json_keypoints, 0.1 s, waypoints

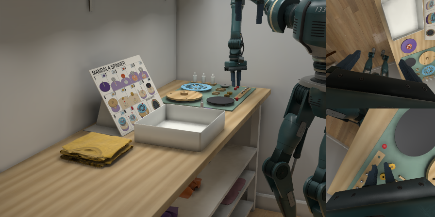R 148 -433 81, 2 12 -99, 99 -11 1, 20. L 507 51 478, 0 0 -100, 0 -100 0, 110. Base. Camera 1766 1499 668, -50 -82 -28, -86 52 0
{"right": {"points": [144.9, -447.3, 200.3, 128.1, -430.4, 81.0, 167.4, -434.8, 81.4]}, "left": {"points": [506.4, 51.2, 598.1, 506.5, -13.8, 478.1, 506.5, 116.2, 478.1]}, "base": [0.0, 0.0, 0.000]}

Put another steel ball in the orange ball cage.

{"right": {"points": [74.7, -477.6, 191.2, 57.7, -457.1, 72.6, 97.0, -461.3, 72.8]}, "left": {"points": [506.3, 51.1, 597.3, 506.4, -14.0, 477.3, 506.4, 116.0, 477.3]}, "base": [-0.2, -0.2, 0.000]}
